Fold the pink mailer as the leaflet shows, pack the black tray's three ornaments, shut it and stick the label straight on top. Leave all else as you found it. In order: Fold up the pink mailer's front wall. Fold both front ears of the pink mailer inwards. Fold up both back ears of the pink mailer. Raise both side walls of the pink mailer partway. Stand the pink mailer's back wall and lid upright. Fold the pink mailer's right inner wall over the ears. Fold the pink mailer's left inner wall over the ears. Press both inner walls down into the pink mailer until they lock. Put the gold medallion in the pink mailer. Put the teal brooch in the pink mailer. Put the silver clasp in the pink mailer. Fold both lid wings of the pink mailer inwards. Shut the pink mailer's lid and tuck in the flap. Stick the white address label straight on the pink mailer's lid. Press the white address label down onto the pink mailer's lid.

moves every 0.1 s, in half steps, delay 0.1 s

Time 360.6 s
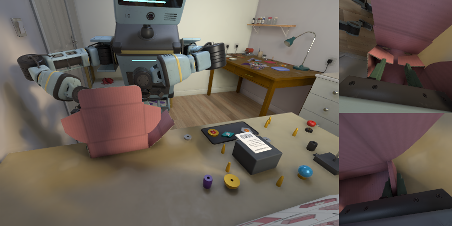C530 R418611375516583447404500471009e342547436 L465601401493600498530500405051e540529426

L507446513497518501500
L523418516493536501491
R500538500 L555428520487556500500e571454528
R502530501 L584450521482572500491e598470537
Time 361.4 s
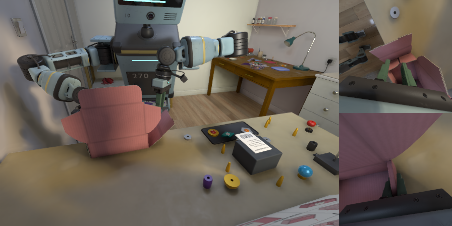C530 R418612375516583447404500471009e342547436 L491582410487598485455481413031e574521442

L577530491480568492500
L551554472480562490494
L533566463482554491500
L523564460484548492500
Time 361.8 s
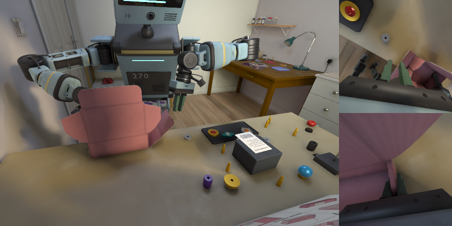C530 R418612375516583447404500471009e342547436 L506587408485596477421474444020e585526450

L517550468486536493500
L511534479492524494500
L506518488496514495500
L501510494
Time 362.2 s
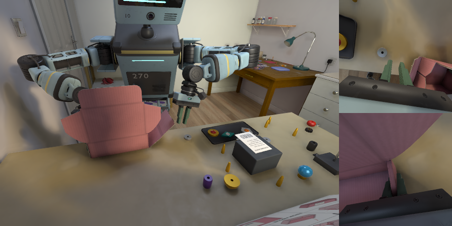C530 R418612375516583447404500471009e342547436 L510598402483595473408475471020e587533451

hold
L500502496500500500500
hold
hold
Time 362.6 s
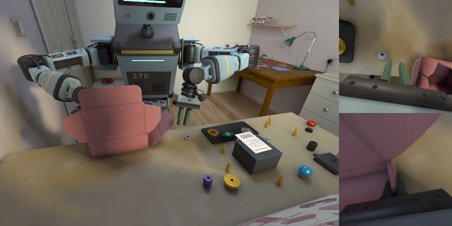C530 R418612375516583447404500471009e342547436 L510599402483595472407475474020e587533451

hold
hold
hold
L500504496
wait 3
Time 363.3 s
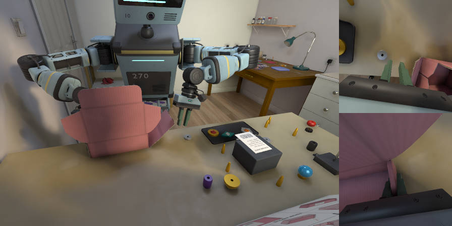C530 R418612375516583447404500471009e342547436 L510599402483595472407475474020e587533451

L480504494e487492486
L462502491500500500507
L455482486493498492500
L459460483486496484519
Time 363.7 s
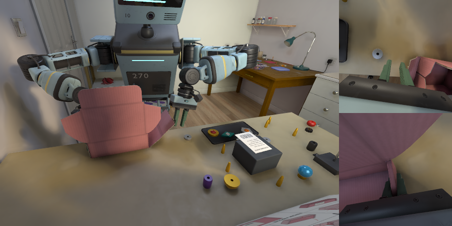C530 R418612375516583447404500471009e342547436 L505599401484595472407476474027e584532448

L458452481482494477500
R502526501 L456456481480494474517
L452460480478496473500
L448466479480496474509
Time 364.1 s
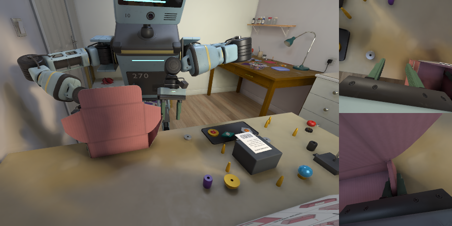C530 R418612375516583447404500470009e342547436 L495587396503590456404490472057e566522436

L443478488484496478500e405466466
L441490496489496483500e408474473
L445500496494498490500
L453506491497500496500
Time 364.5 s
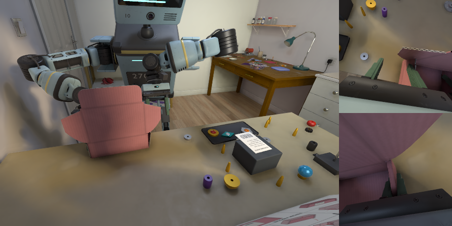C530 R418612375516583447404500470009e342547436 L482584395516584448405500470065e547517430

L459516488
L460524486
L466532487
L472538488
